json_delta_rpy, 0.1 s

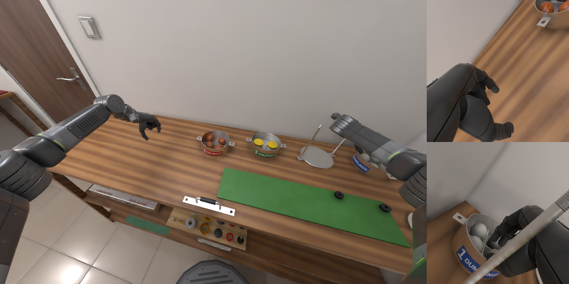R 476 -732 87, -9 -42 -90, -17 -89 43, 18, tips 15 30 124, 21 63 125, 4 64 125, -13 64 122, -28 66 109. L 670 226 98, 0 0 -100, -76 65 0, 35, tips 15 -12 124, 15 -81 125, 6 -43 74, -10 -40 66, -21 -39 60. Base. Head -6 39. Camera 109 -10 541, 73 -8 -68, -10 -99 1

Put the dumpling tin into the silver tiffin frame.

{"right": {"position": {"x": -0.2, "y": 0.3, "z": -1.7}}}
